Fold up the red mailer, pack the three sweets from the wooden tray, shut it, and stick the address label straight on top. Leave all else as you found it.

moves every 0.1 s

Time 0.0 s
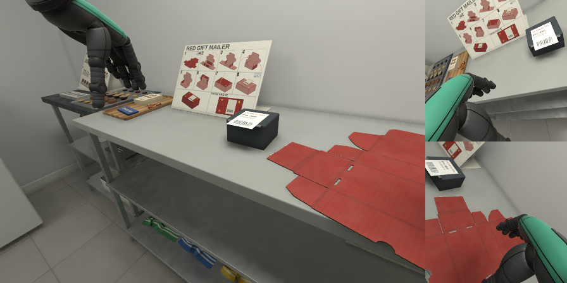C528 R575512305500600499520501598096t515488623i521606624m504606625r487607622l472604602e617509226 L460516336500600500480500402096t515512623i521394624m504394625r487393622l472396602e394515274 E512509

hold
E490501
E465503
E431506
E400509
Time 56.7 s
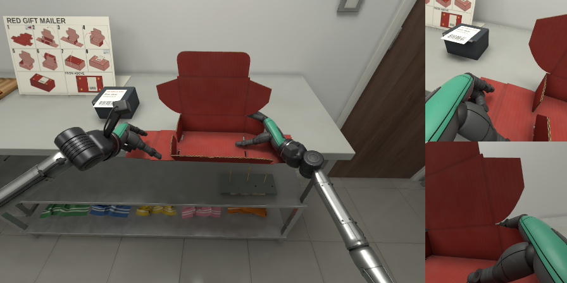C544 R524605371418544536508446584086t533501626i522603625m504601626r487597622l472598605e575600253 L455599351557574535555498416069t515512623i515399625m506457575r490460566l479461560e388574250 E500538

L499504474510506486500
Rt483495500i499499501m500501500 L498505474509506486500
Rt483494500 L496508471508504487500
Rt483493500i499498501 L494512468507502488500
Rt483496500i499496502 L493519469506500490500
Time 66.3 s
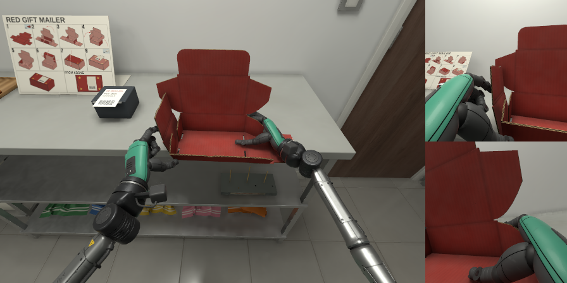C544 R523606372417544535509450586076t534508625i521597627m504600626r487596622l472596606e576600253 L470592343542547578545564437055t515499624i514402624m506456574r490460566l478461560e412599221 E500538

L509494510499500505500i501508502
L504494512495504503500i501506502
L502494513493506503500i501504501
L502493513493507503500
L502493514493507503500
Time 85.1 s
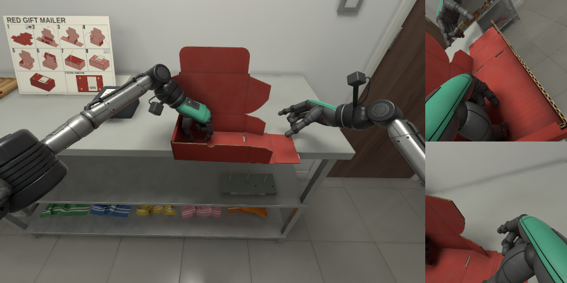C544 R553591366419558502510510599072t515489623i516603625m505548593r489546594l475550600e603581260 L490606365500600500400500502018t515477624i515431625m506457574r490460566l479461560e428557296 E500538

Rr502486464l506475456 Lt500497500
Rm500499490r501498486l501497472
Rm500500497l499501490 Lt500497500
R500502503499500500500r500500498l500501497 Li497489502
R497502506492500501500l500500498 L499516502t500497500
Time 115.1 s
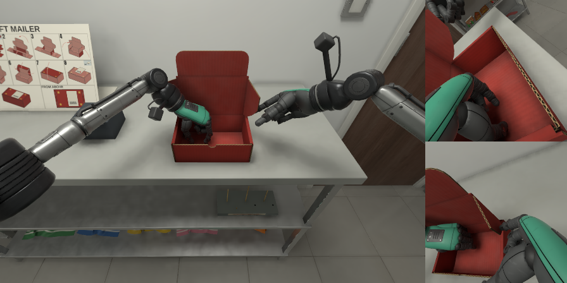C544 R528577353416554491514537592073t515488623i515609622m506543574r490540566l478539560e612562268 L490606363501600502400501496017t514476624i515432625m506457575r490460566l479461560e423559294 E500538

R471505495509512499500i499494502 Lt503502501
R469503502509514498500i500494502
R468502508508515498500i501495502 Li499491501
R471501514506514498500e478514518 Lt503502501
R475501518505513499500e476512519 Li499490501
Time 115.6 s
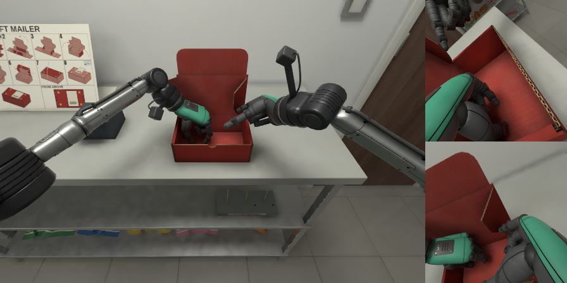C544 R513577356420556519538523590071t515488623i514604624m506543574r490540566l478539560e606567270 L490606363501600502400501496017t514476624i515431625m506457575r490460566l479461560e423559294 E500538

R481500520503511499500
R486501520501509500500 Lt503503501
R491502520500507500500i502501500
R494503520500506500500
R496503516i502503499
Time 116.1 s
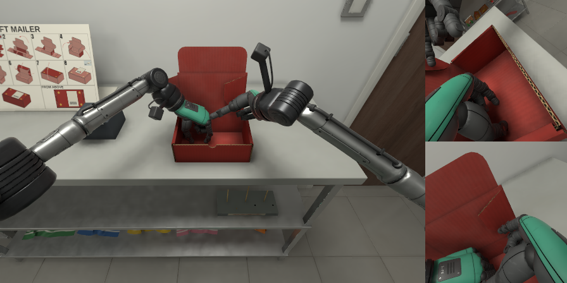C544 R508578365424556532550521584070t515488623i515602625m506543574r490540566l478539560e596571278 L490606364500600501400500496017t515475624i515430625m506457575r490460566l479461560e423559294 E500538

Ri502504499 Lt504504501i498491501
R499502504500500500500
Ri502505498 Lt504505501
R502501497500498500500i501505498
R508499486500496500500i501506498 Li498490501
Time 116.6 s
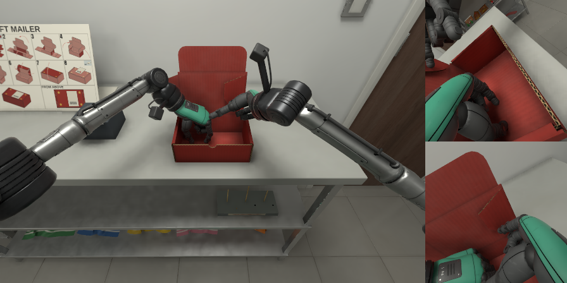C544 R508578364423556531549521585070t515488623i516602625m506543574r490540566l478539560e596572278 L490606363500600501400501496017t515475624i515430625m506457575r490460566l479461560e423559294 E500538

R515498479499492499500
R520499479498488498500i501506498 Lt504506501
R524501485497486496500i500504499
R527501492496485494500i500502499
R528500496496484493500i499499500
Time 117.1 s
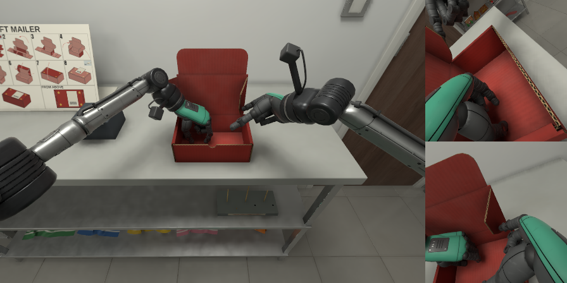C544 R519577354423562512532522592073t515488623i516607623m506543574r490540566l478539560e608565270 L490606363500600501400500496017t515475624i515431625m506457575r490460566l479461560e423559294 E500538

R528499499497485492500i499498501 Lt505506501
R527497497499487490500e514480494
R525493490501488488500
R523491483502489487500 Lt505506501i498489501
R521490480503490486500
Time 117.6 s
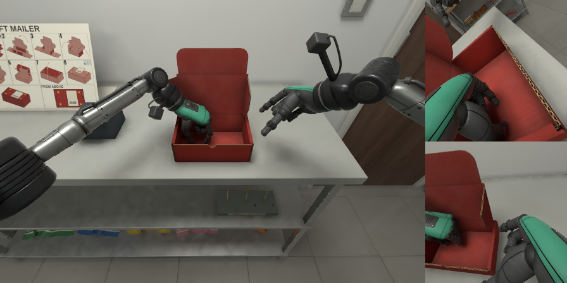C544 R533574347435576497514516598072t515488623i515606624m506543574r490540566l478539560e616555265 L490606363500600501400501496017t515476624i515431625m506457575r490460566l479461560e423559294 E500538

R516493484502492489500 Lt505507501
R508497493
hold
R500501503500500500500 Li498488501
hold
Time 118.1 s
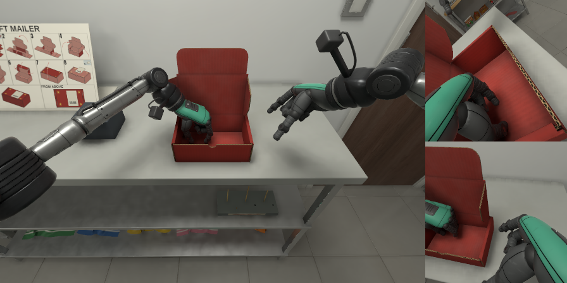C544 R537572344441581495510513599072t515488623i515606624m506543574r490540566l478539560e619552262 L490606363501600501400501496017t515476624i515431625m506457575r490460566l479461560e423559294 E500538

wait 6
Lt506508502i498487502
hold
hold
Li497487501
E508500
Li497487500 E531500
Lt504507501 E560500
E580500
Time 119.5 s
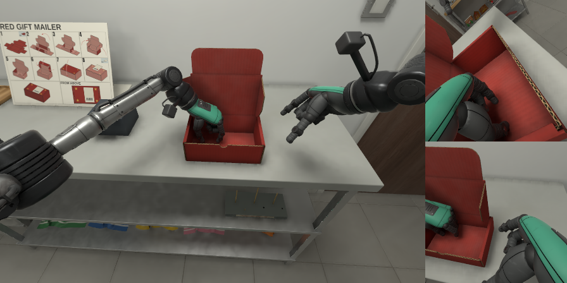C544 R547572340441581501520513597072t515488623i515606624m506543574r490540566l478539560e622552250 L503606364500600501400500506021t516477625i514426626m506457575r490460566l479461560e430559301 E506538

Lt503507501i499492501 E579500
Li500494501 E556500
Li500495501
Lt502506501
Li500496500
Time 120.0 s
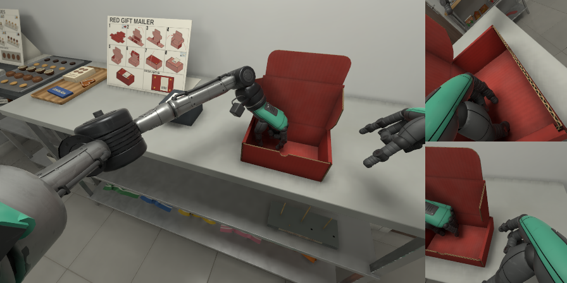C544 R576572322444581517546513588072t515488623i515606624m506543574r490540566l478539560e623552216 L540606358501600501406501533021t517477625i514426626m506457575r490460566l479461560e452559318 E522538

Lt501506500i500497500
hold
Li500499501
Lt500504501
Li501499501
Li501500501
Lt499503501
Li501501500
